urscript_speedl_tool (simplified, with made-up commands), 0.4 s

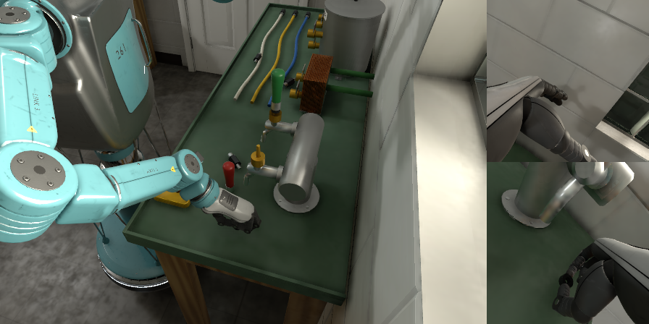R -25 674 409, 0 100 0, 97 0 -24, 7, tips 18 31 107, 18 61 108, 6 44 68. L 61 153 740, 33 35 -88, -94 1 -35, 96, tips 15 12 123, 21 -106 124, 4 -106 125. Base. Camera 704, -1 74 68, 100 2 0

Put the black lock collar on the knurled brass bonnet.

right: speedl(in_tool([0.003, 0.001, -0.203, 0.02, -0.01, -0.98]), a=5)
right: rq_move(255)
right: set_thumb([-0.001, 0.003, 0.000])
right: set_index([0.000, 0.000, 0.000])
right: set_middle([0.000, 0.000, -0.004])
left: speedl(in_tool([0.000, 0.000, 0.000, 0.00, 0.00, 0.00]), a=5)
left: rq_move(0)
left: set_thumb([0.000, 0.000, 0.000])
left: set_index([0.000, 0.000, 0.000])
left: set_middle([0.000, 0.000, 0.000])
set_base([0.000, 0.000, 0.000])
